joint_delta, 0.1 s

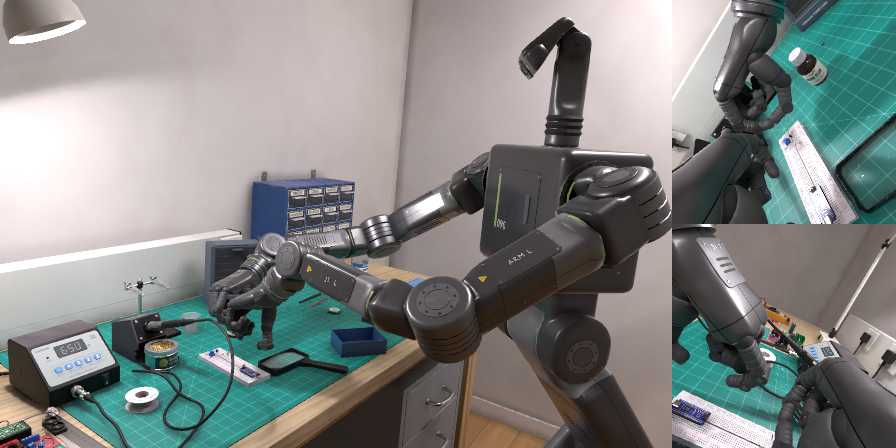R joints 47 32 -47 65 95 -41 -38, 613 -149 69, 12 42 -90, 74 57 36, 0, tips 18 39 106, 20 51 108, 7 44 69, -10 41 61, -21 40 55. L joints 58 7 -66 71 37 -60 5, 566 -61 68, 16 14 -98, -65 76 1, 29, tips 16 -17 107, 16 -77 107, 6 -44 74, -10 -40 66, -21 -39 60. Torso joints 339. Camera 574 897 502, -17 -97 -18, -99 16 7

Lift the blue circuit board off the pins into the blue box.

R500499500499501500499500t501502499i500499499m500500501r500500501l500500501 L481491481462488548501501t500501500i500500500m500500500r500500500l500500500
